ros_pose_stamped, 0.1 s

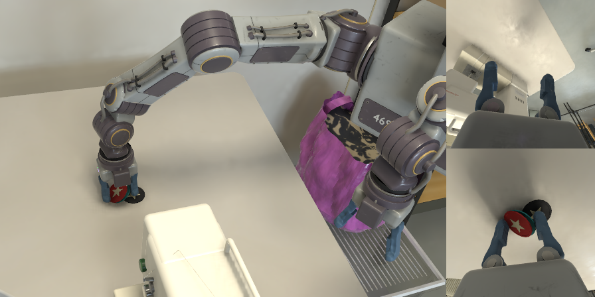R 346 -468 19, -8 4 -100, -87 48 9, 42. L 311 20 278, 0 0 -100, 0 100 0, 72. Base. Camera 938 154 925, -63 -41 -66, -64 76 13
right_pose: {position: {x: 0.3463, y: -0.4680, z: 0.0186}, orientation: {x: 0.507, y: -0.861, z: -0.038, w: 0.022}}
right_gripper: {position: 0.0421}
left_pose: {position: {x: 0.3109, y: 0.0201, z: 0.2777}, orientation: {x: 0.000, y: 1.000, z: 0.000, w: 0.000}}
left_gripper: {position: 0.0720}
base: {forward: 0.0000, left: 0.0000, turn_left: 0.000}

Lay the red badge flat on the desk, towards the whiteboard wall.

right_pose: {position: {x: 0.3669, y: -0.4795, z: 0.0187}, orientation: {x: 0.507, y: -0.861, z: -0.037, w: 0.021}}
right_gripper: {position: 0.0420}
left_pose: {position: {x: 0.3109, y: 0.0200, z: 0.2777}, orientation: {x: 0.000, y: 1.000, z: 0.000, w: 0.000}}
base: {forward: -0.0002, left: 0.0001, turn_left: 0.000}
